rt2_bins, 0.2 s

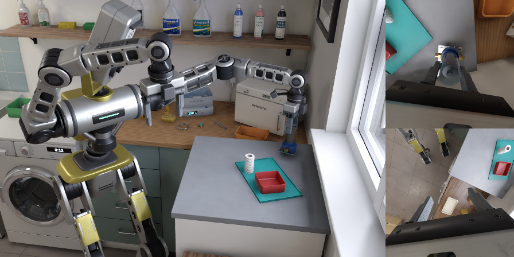R 397 45 369, -10 9 -99, 13 99 7, 85. L 358 663 124, 0 1 -100, -31 95 1, 46. Base. Camera 1247 -472 851, -72 52 -46, 59 81 0

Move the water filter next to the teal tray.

0 127 133 120 132 135 121 58 122 118 130 128 128 128 176 128 128 128
